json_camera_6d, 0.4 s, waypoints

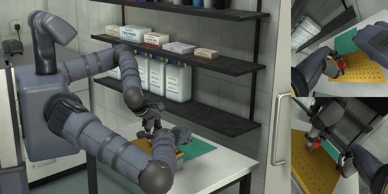R 130 192 1603, 23 67 71, 35 -74 58, 0, tips 17 40 105, 19 52 107, 7 44 68, -10 41 61, -21 40 55. L 28 156 1623, 2 94 33, -52 29 -80, 26, tips 15 -23 125, 24 -64 126, 6 -64 125, -10 -40 66, -22 -39 60. Camera 1589, -2 -94 -33
{"right": {"position": [0.130, 0.192, 1.603], "rotation": [-0.908, -0.117, 0.401, 0.351, -0.735, 0.580], "gripper": 0.000, "thumb": [0.017, 0.040, 0.105], "index": [0.019, 0.052, 0.107], "middle": [0.007, 0.044, 0.068], "ring": [-0.010, 0.041, 0.061], "little": [-0.021, 0.040, 0.055]}, "left": {"position": [0.028, 0.156, 1.623], "rotation": [0.854, 0.157, -0.495, -0.519, 0.290, -0.804], "gripper": 0.026, "thumb": [0.015, -0.023, 0.125], "index": [0.024, -0.064, 0.126], "middle": [0.006, -0.064, 0.125], "ring": [-0.010, -0.040, 0.066], "little": [-0.022, -0.039, 0.060]}}

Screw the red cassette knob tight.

{"right": {"position": [0.130, 0.194, 1.604], "rotation": [-0.908, -0.118, 0.402, 0.352, -0.736, 0.579], "gripper": 0.000, "thumb": [0.018, 0.039, 0.105], "index": [0.020, 0.050, 0.107], "middle": [0.007, 0.044, 0.069], "ring": [-0.010, 0.041, 0.061], "little": [-0.021, 0.040, 0.054]}, "left": {"position": [0.029, 0.157, 1.623], "rotation": [0.778, 0.194, -0.598, -0.628, 0.267, -0.731], "gripper": 0.009, "thumb": [0.016, -0.037, 0.122], "index": [0.023, -0.058, 0.124], "middle": [0.006, -0.055, 0.123], "ring": [-0.010, -0.040, 0.061], "little": [-0.020, -0.040, 0.056]}}
